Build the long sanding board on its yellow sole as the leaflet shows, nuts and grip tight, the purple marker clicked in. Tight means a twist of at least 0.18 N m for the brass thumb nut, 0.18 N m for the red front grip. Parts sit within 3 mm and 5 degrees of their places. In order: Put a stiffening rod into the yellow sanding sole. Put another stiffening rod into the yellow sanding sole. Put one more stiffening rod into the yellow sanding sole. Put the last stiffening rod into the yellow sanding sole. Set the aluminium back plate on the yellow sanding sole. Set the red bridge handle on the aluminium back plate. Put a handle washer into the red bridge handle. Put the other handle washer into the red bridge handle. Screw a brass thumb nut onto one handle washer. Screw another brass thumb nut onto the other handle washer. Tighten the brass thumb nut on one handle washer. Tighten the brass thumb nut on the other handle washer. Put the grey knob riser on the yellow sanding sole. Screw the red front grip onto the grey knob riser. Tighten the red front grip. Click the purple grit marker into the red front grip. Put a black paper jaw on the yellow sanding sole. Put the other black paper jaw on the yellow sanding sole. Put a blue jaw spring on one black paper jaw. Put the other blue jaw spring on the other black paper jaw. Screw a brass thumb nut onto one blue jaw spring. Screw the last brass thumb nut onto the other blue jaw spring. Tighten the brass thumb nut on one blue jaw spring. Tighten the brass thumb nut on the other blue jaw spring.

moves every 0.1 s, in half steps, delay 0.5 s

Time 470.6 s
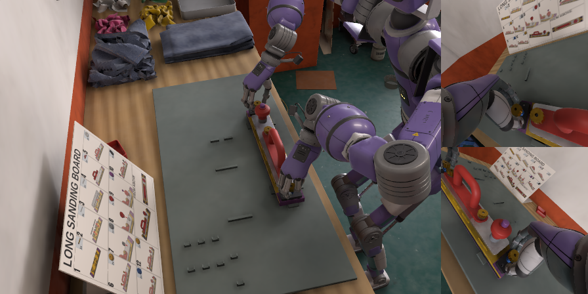C545 R516716517500600502421501439033t515523624i524571626m506571625r490540566e556642598 L532715427500600501554500584033t515478624i524429626m506429625r490460566e574651378

hold
L500500500500500500500
R502500501 L500500500
Ri500499500m500499500 Li500501500m500501500
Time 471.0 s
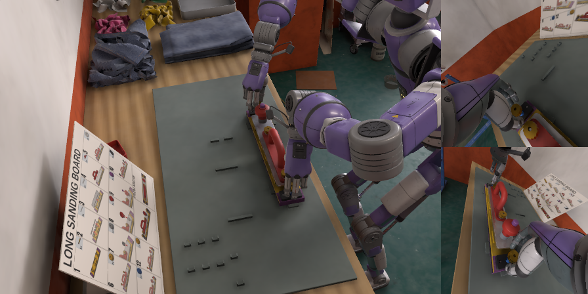C545 R516716517500600500458500409033t515523624i524571626m506571625r490540566e558639600 L532715427499600500508500600033t515478624i524429626m506429625r490460566e563645388

Rt500504500i500495500m500495500e504508506 Lt500496500i500506500m500505500
R502500501500502500500m500495500
Ri500495500m500494500 Lt500496500i500506500m500505500
Rt500503500i500495500m500494500e502508505 L500500500500502500500t500497500i500506500m500505500
